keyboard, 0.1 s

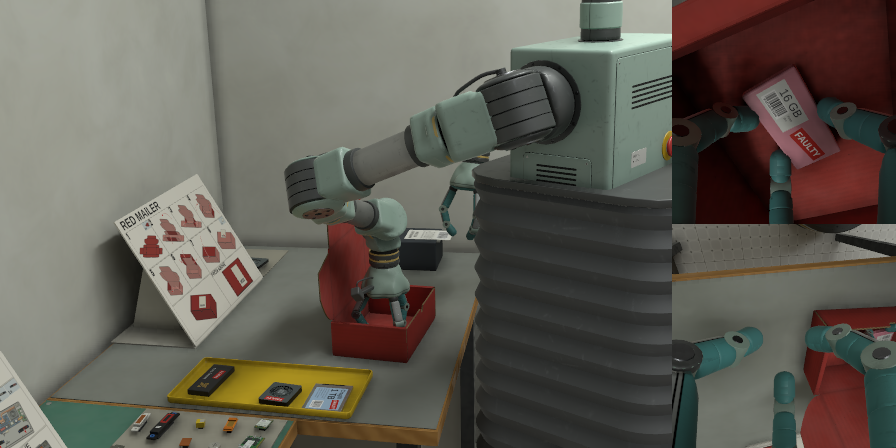R 253 570 1865, -16 97 -18, -71 -24 -67, 38, tips 0 -27 146, 23 13 147, -23 14 146. L 68 720 1671, 1 100 0, -99 1 17, 46, tips 0 36 147, 23 -16 145, -23 -17 145. Base. Camera 1520, -1 28 96, 100 5 0

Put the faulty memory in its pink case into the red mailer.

L> x15
